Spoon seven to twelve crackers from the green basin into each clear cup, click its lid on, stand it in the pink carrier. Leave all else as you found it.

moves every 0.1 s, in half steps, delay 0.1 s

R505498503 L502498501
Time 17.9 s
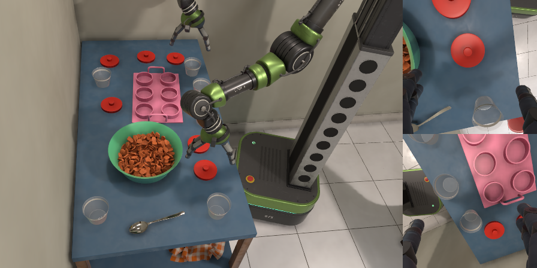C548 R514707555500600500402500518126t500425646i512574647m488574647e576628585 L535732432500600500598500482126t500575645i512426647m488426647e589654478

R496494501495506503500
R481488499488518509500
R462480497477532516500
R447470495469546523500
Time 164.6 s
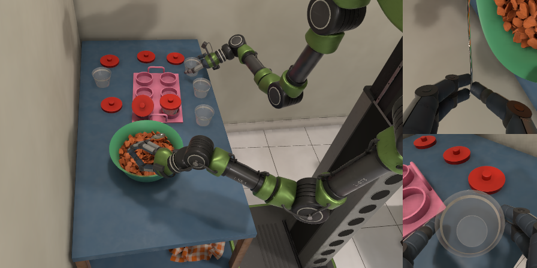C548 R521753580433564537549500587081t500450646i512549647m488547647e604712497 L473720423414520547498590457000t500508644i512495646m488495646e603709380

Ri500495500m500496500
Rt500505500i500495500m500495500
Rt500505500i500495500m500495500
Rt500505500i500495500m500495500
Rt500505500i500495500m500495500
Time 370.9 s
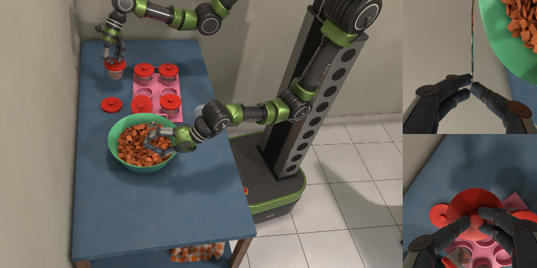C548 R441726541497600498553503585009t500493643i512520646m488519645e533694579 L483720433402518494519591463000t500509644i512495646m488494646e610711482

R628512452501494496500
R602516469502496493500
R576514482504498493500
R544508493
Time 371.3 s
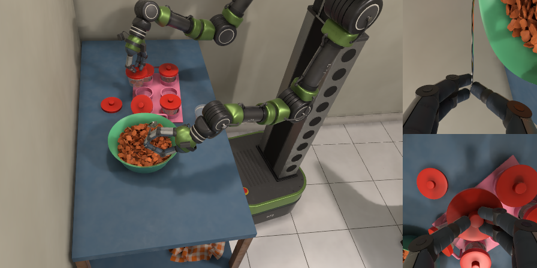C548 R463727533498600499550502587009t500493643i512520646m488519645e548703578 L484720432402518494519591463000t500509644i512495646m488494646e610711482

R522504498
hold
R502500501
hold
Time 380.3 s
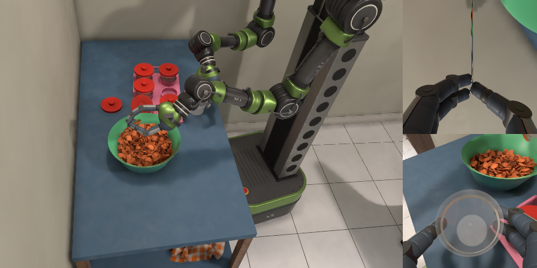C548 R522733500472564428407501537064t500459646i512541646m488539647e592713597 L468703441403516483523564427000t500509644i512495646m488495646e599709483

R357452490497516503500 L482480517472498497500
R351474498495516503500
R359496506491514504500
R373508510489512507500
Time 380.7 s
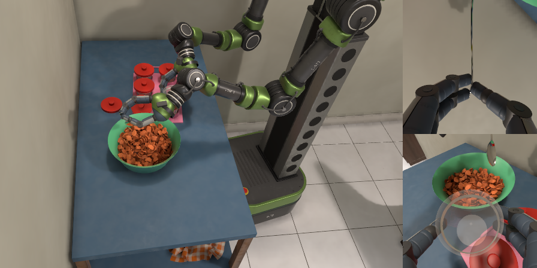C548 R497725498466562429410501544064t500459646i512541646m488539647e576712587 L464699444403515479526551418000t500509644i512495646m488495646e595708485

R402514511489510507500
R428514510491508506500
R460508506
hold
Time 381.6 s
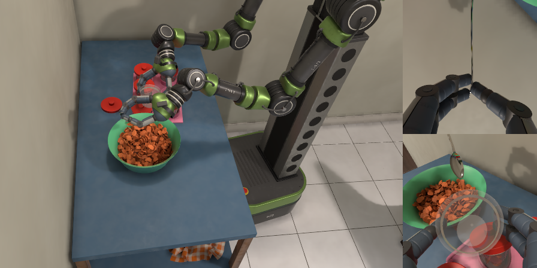C548 R479728499459556428413500549064t500459646i512541646m488539647e564710583 L464699444403515479526551418000t500509644i512495646m488495646e595708485

L492502539481504497500
L487518561467506494500
L482542575461508494500
L486562564466506495500
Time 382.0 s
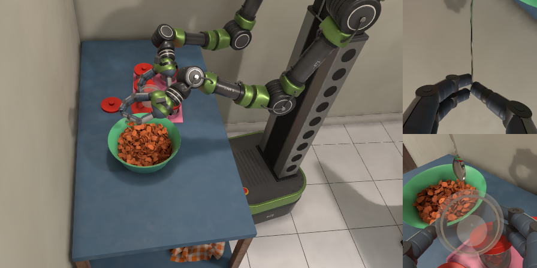C548 R479728499459556428413500549064t500459646i512541646m488539647e564710583 L463700449403515480525543413000t500509644i512495646m488495646e595708487

L492568539477506498500
L499568513
L505566495
L509556473502500499500
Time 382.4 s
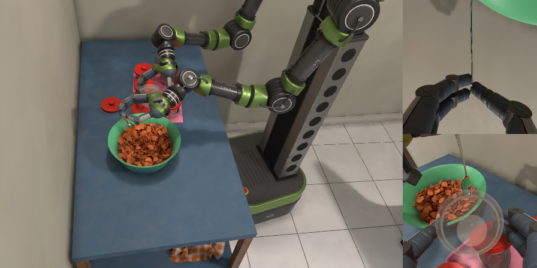C548 R479728499459556428413500549064t500459646i512541646m488539647e564710583 L461711457403515481523528407000t500509644i512495646m488495646e597708489

L513540447506498500500
L518516419517496502500
L525492396533492506500i500522487
L529482375550490508500
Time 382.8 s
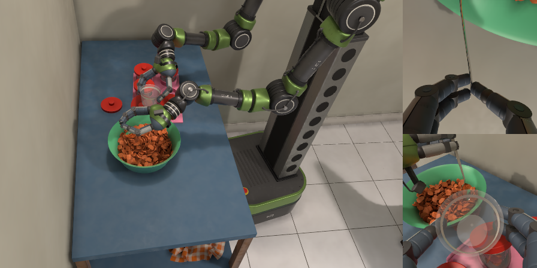C548 R479728499459556428413500549064t500459646i512541646m488539647e565710583 L462719450403515480523531408000t500508644i512494646m488496645e598709487

L534490359563488511500
L533514355569490511500
L531542364567490510500
L524558401554494509500
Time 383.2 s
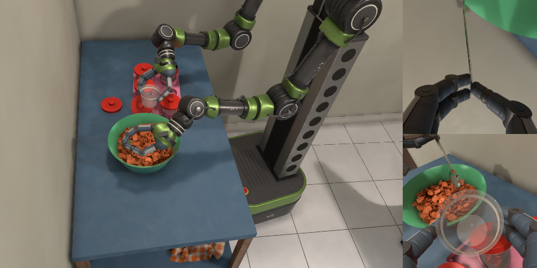C548 R479728499459556428413500549064t500459646i512541646m488539647e564710583 L467718427403516480526560424000t500508644i512494646m488496645e598708481

L515560453534496505500
L503554505513498503500
L496540538498500499500
L492528558487502497500
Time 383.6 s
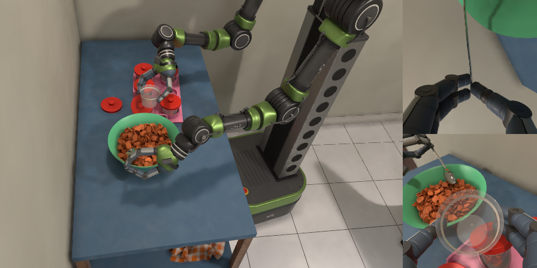C548 R479728499459556428413500549064t500459646i512541646m488539647e565710583 L470729416403517481525577442000t500508644i512494646m488495645e597708476

L489518567483504496500
L490510571483504496500
L488502571483504498500
L491500562494502500500
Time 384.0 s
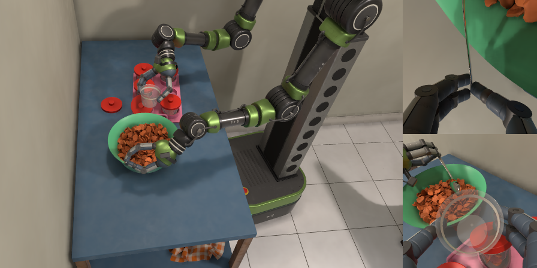C548 R479728499459556428413500549064t500459646i512541646m488539647e565710583 L468732425403517481525572435000t500508644i512494646m488495645e598708479

L497502542507500502500
L503500520517496504500
L507498502526494504500
L511490493528494503500
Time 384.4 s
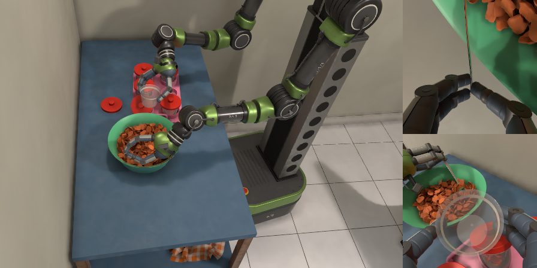C548 R479728499459556428413500549064t500459646i512541646m488539647e565710583 L467733433403517481525572436000t500508644i512494646m488495645e599709482

L511486487530494505500
L514484482532494504500
L515484478536494505500
L521484476536494505500
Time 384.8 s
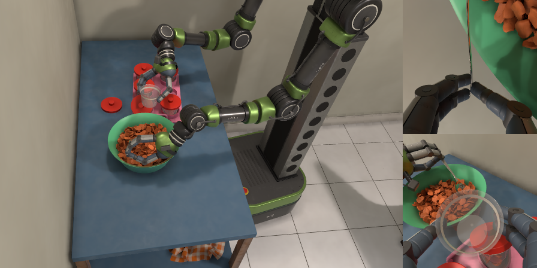C548 R479728499459556428413500549064t500459646i512541646m488539647e564710583 L469731431404518480525584452000t500508644i512495646m488495646e600709480

L531484477536496505500
L543484483534498504500
L555482488530502505500
L561482495524506504500
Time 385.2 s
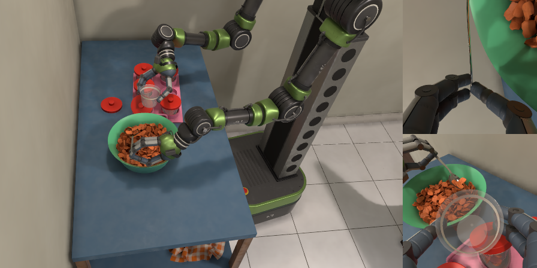C548 R479728499459556428413500549064t500459646i512541646m488539647e564710583 L474729427404519482524593471000t500508644i512495646m488495646e603710479

L566484499514512505500
L564486506506514507500
L558490510502514506500
L544494509499512504500
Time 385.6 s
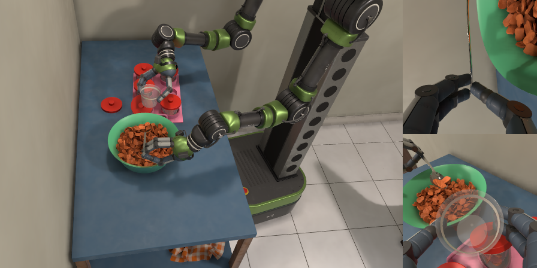C548 R479728499459556428413500549064t500459646i512541646m488539647e564710583 L483727427402518488520595478000t500508644i512495646m488495646e609711481

hold
L509496504
hold
hold
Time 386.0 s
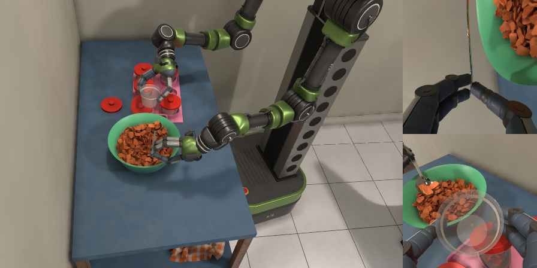C548 R479728499459556428413500549064t500459646i512541646m488539647e564710583 L489726429402516493517596476000t500508644i512495646m488495646e613712482

hold
hold
L491474496499500498500
R501500498 L479446489500502494500
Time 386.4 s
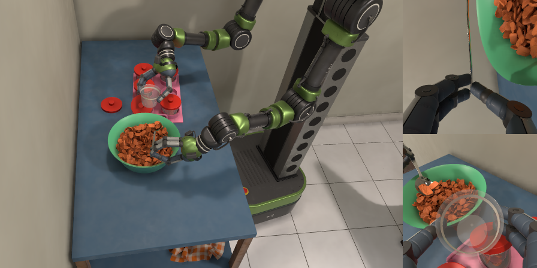C548 R479728499459556428413500549064t500459646i512541646m488539647e564710583 L489726429402516493517596476000t500508644i512495646m488495646e613712482

R500500477 L464410480499502490500
R500502451 L456390481496504486500
R500502421 L457392511489504488500
R503502406 L463408547481508490500
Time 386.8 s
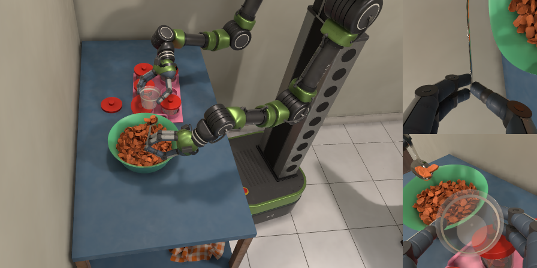C548 R479728496459556428413500549064t500459646i512541646m488539647e563709582 L484714426402521494522595476000t500508644i512495646m488495646e605710477

R502500411 L473432579469510493500
R502500427 L478446590456512499500
R503500456 L480454592440516501500
R501498479 L478456588426520503500
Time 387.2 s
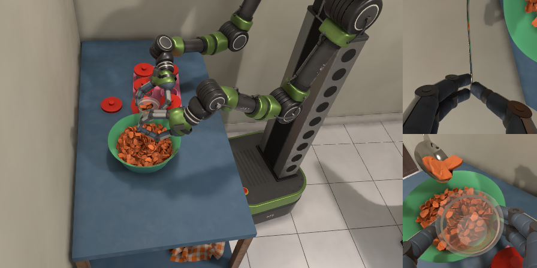C548 R479729481459556428413500549064t500459646i512541646m488539647e559707576 L478701436403525496525588460000t500508644i512495646m488495646e599708478

L477450593416524501500
L477444601411524500500
L482444612409524501500
R502498501 L486452619407524501500
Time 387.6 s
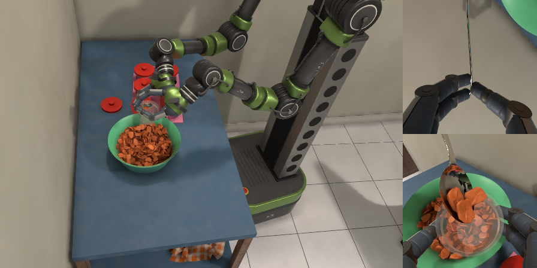C548 R479729478459556428413500549064t500459646i512541646m488539647e558706574 L473693451403523497517561423000t500508644i512495646m488495646e600709484

L490464620412524502500
L493474616418522503500
L498484598432518501500
L501492574449514501500
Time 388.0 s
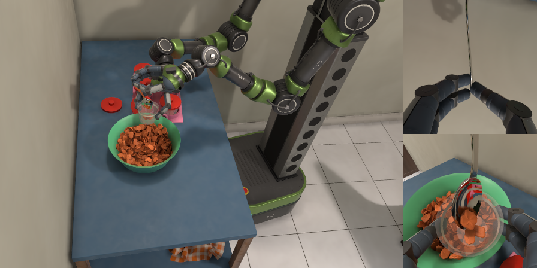C548 R479729478459556428413500549064t500459646i512541646m488539647e558706574 L471687471403523499505514401000t500508644i512495646m488495645e602710490

L501498543469508502500
L502496516488504501500
L502476483511498501500
R501498504 L502452452529494501500
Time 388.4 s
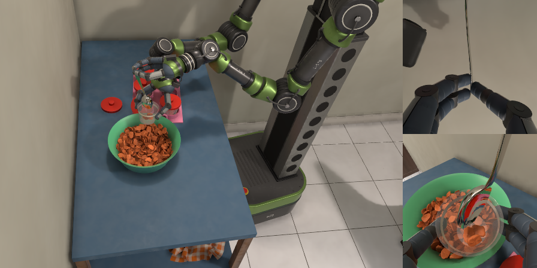C548 R479729478459556428413500549064t500459646i512541646m488539647e558706574 L470686480403522499499490400000t500508644i512495646m488495645e604711493

R501498518 L503436402549488500500
R501498537 L505442362562482500500
R502496557 L505488346563478502500
R503496567 L505544360553474505500
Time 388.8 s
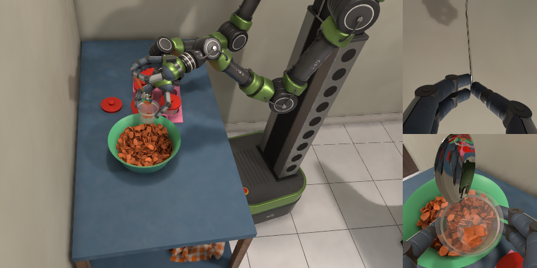C548 R479729481459556428413500549064t500459646i512541646m488539647e559707576 L471678467402522499504514401000t500508644i512495646m488495645e597709489

R503494576 L501592425530474505500
R503496576 L497612495510474506500
R503494567 L492614550493478506500
R502496555 L491610568483484505500
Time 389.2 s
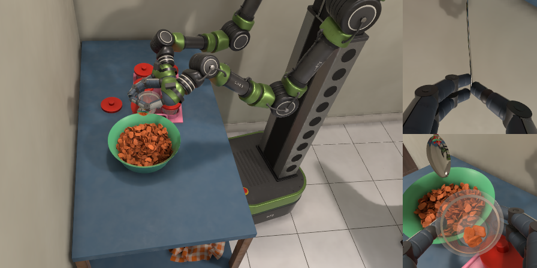C548 R479728492459556428413500549064t500459646i512541646m488539647e563709581 L471689450403520489517536408000t500508644i512495646m488495646e599709486

R501496535 L491598560480492501500
L493586545481498499500
L497576521487502497500
L502566506
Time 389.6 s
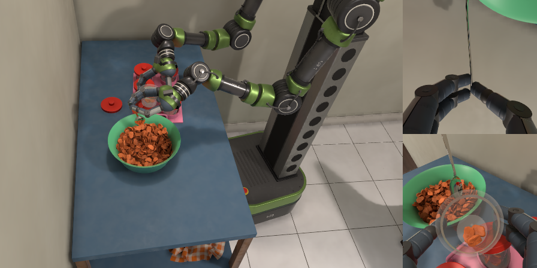C548 R479728499459556428413500549064t500459646i512541646m488539647e564710583 L469706460403517481524527407000t500508644i512495646m488495645e603710490

L503546497
hold
hold
hold
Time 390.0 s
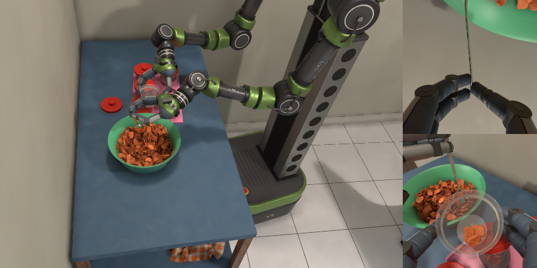C548 R479728499459556428413500549064t500459646i512541646m488539647e564710583 L469715461403517481523524406000t500508644i512495646m488495645e604711490

hold
hold
hold
L502498499
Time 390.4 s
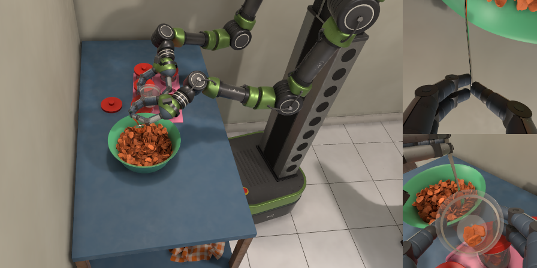C548 R479728499459556428413500549064t500459646i512541646m488539647e564710583 L469715461403518481523524406000t500508644i512495646m488495645e605711490

hold
hold
hold
hold
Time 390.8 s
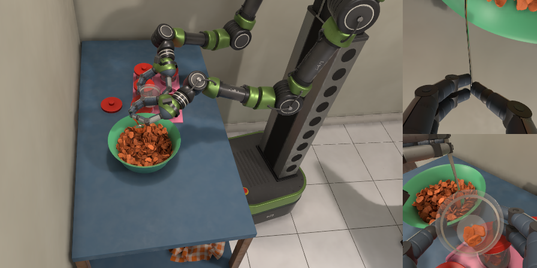C548 R479728499459556428413500549064t500459646i512541646m488539647e564710583 L469715461403518481523524406000t500508644i512494646m488495645e605711490

hold
L501502498
L504514484501500502500
L508528467
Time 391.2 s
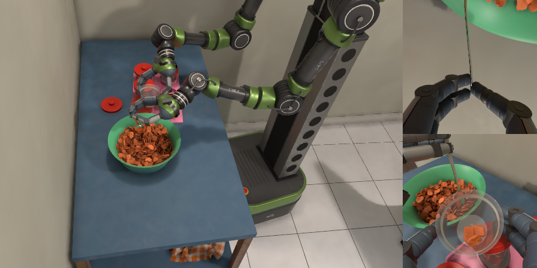C548 R479728499459556428413500549064t500459646i512541646m488539647e564710583 L469716460403517481523524406000t500508644i512494646m488495645e605711490

L514528443504498501500
L517514423511498501500t500476486i500524486
L524492401524494504500
L528478383539492506500m500521487
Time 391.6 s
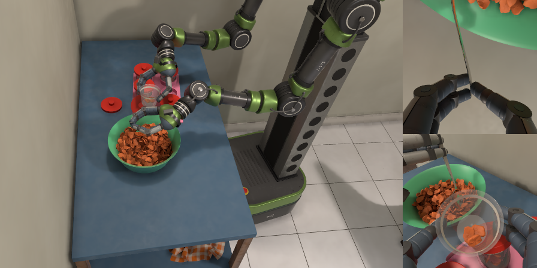C548 R479728499459556428413500549064t500459646i512541646m488539647e564710583 L470719451403517481523528407000t500508644i512493646m488496645e606711489

L531484366555486506500
L533502355566484506500
L532530361569482503500
L527552379564484500500
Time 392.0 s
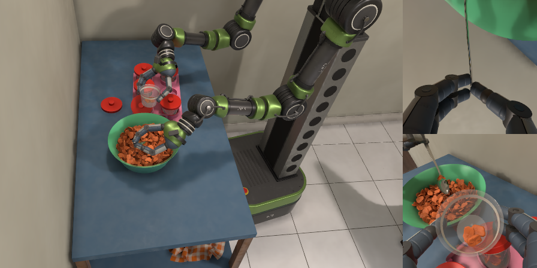C548 R479728499459556428413500549064t500459646i512541646m488539647e564710583 L476718428404520480528557423000t500508644i512494646m488495645e605711484

L517560430545488499500
L508556481
L497544528501500498500
L489530552487504497500
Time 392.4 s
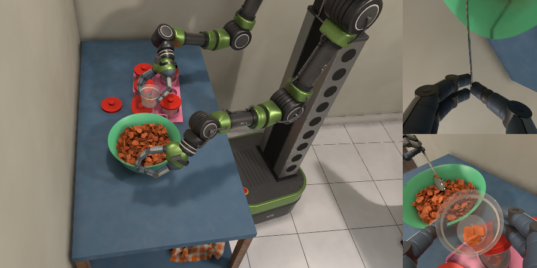C548 R479728499459556428413500549064t500459646i512541646m488539647e564710583 L478728417405525479532574441000t500508644i512495646m488495646e602709478

L486520564483506496500
L487516568484504496500
L488514565
L490512558
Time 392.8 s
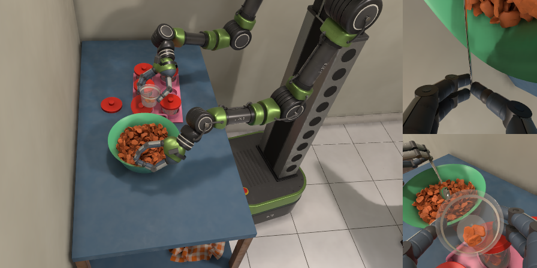C548 R479728499459556428413500549064t500459646i512541646m488539647e564710583 L476732427405525479532567434000t500508644i512494646m488495646e603710481

L495510545507498502500
L503506528516496504500
L507498513522494505500
L511492501524494504500
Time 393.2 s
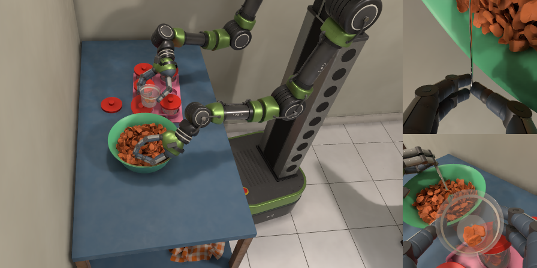C548 R479728499459556428413500549064t500459646i512541646m488539647e564710583 L475734434405525479533570437000t500508644i512495645m488494646e604710483

L512486491528492505500i500522488m500524486
L515484486531492507500
L518484481535490507500
L521484478537490507500
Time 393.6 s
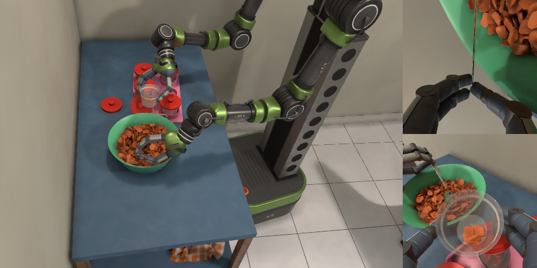C548 R479728499459556428413500549064t500459646i512541646m488539647e564710583 L477732432406526479533581451000t500508644i512496646m488494646e605710483

L527484478538492504500
L534480479536498505500
L541478483529506509500
L545476488522514513500
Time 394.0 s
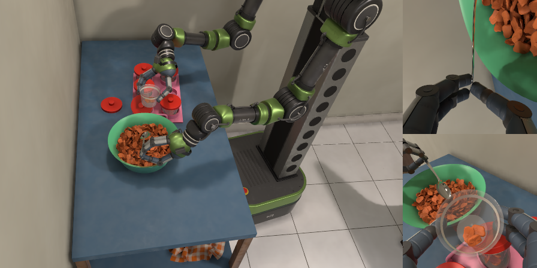C548 R479728499459556428413500549064t500459646i512541646m488539647e564710583 L481730428405527481531590470000t500508644i512496646m488494646e606711481

L545480497511520518500
L538482503505522519500
L526490504500516515500
L513494503
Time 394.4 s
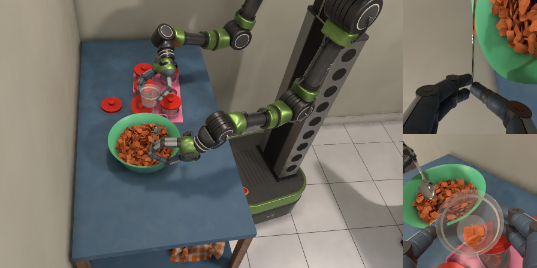C548 R479728499459556428413500549064t500459646i512541646m488539647e564710583 L488726428402518493520595474000t500508644i512496646m488494646e611712481

hold
hold
hold
hold
L484480510486506502500
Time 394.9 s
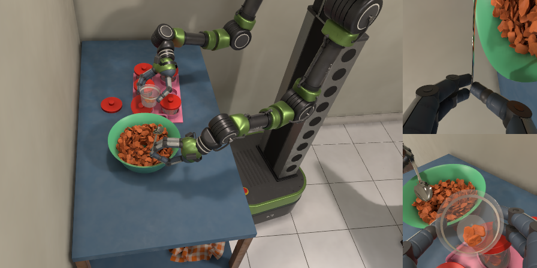C548 R479728499459556428413500549064t500459646i512541646m488539647e564710583 L489726428401516495517595473000t500508644i512496646m488494646e613712482

L462458520471512501500
L432430540450520505500
L412412558435524504500
L401404580421528506500
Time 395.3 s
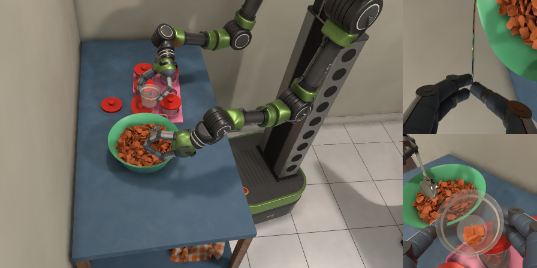C548 R479728499459556428413500549064t500459646i512541646m488539647e564710583 L482719432401515500513588455000t500508644i512496646m488494646e610711481

L397404595417530507500
L405420610415532508500
L416444615419530507500
L446490603431524506500
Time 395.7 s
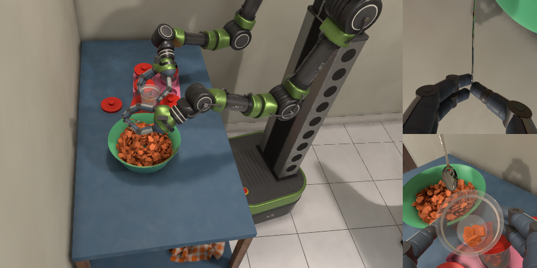C548 R479728499459556428413500549064t500459646i512541646m488539647e564710583 L464704448402515510500557418000t500508644i512495646m488494646e600709481

L473532579450516507500
L495562545472508505500
L502570516t500476487m500525485
L500566494
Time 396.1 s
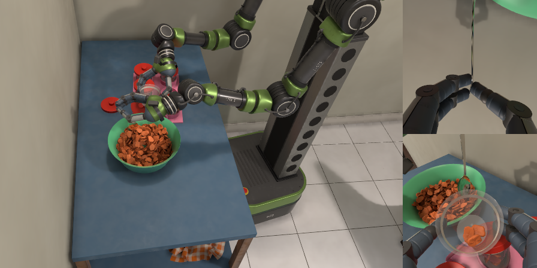C548 R479728499459556428413500549064t500459646i512541646m488539647e564710583 L459709460402516515491532406000t500508644i512495646m488494646e598709485

L498560476502500499500
L494536444514498496500
L489510412526494495500
L488486381544490493500
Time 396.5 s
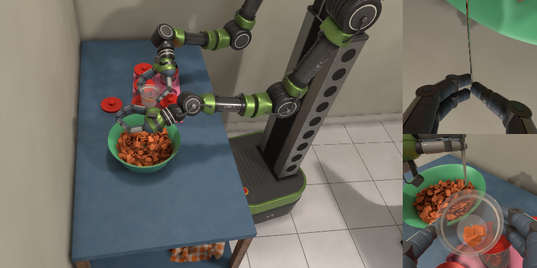C548 R479728499459556428413500549064t500459646i512541646m488539647e564710583 L458718455402516515491535407000t500509644i512495646m488495645e598709484

L488480365555486490500
L486504353567486487500
L488536352571486486500
L495562384561488488500
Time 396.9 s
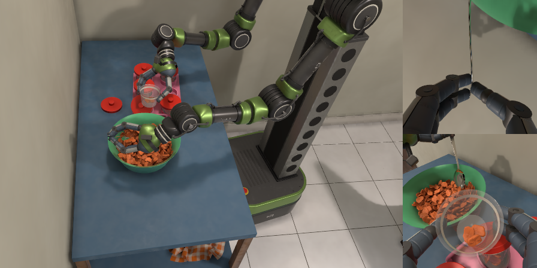C548 R479728499459556428413500549064t500459646i512541646m488539647e564710583 L455718432402516513500563423000t500509644i512495646m488495645e590705475

L500568430544490493500
L507558488520494497500
L509540527500498500500
L510526555488502501500
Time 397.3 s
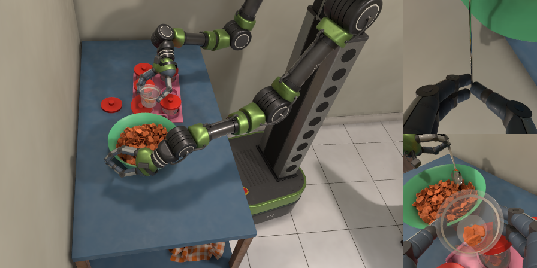C548 R479728499459556428413500549064t500459646i512541646m488539647e564710584 L455729420402517512506580440000t500509644i512495646m488495645e584700467

L509518568482504503500
L509510574480504503500
L509504576482504503500
L510502563492502502500
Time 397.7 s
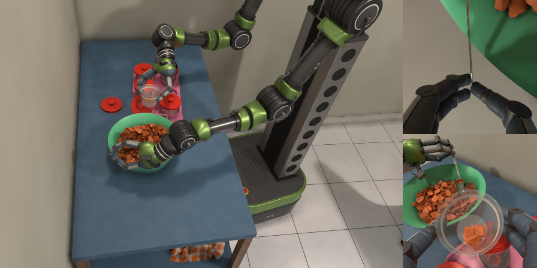C548 R479728499459556428413500549064t500459646i512541646m488539647e564710584 L456732431402517512504574432000t500509644i512495646m488495645e588703472

L512504546506498498500
L509502520518496497500
L509498504526494495500
L508494490531494494500
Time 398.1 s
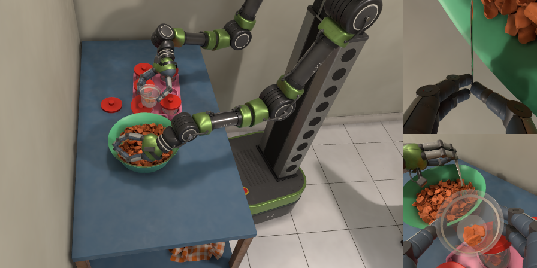C548 R479728499459556428413500549064t500459646i512541646m488539647e564710583 L458733438402517512505576435000t500509644i512496646m488495646e591705476

L506490482533494493500
L507484478536494495500
L509482473536492495500
L520482472538490494500
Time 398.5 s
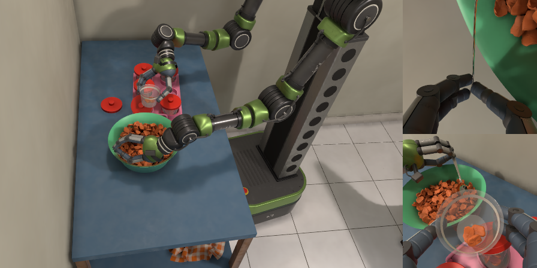C548 R479728499459556428413500549064t500459646i512541646m488539647e564710583 L459731435402518512510587451000t500509644i512496646m488495646e590705474

L535482468535488493500
L556482469532486496500
L577482470528484497500
L600482480521482501500
